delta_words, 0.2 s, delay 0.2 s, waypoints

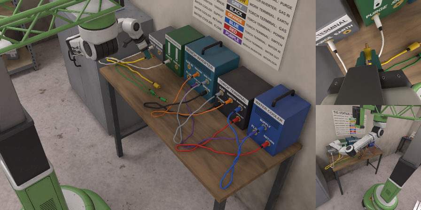R -78 1172 1668, 35 93 11, 32 -1 -95, 20. Base. Camera 2085, -1 68 73, 100 2 0

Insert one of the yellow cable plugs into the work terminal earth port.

R right 19 down 25 away 52 tipaway 1 ccw 15 close 20 B500500500
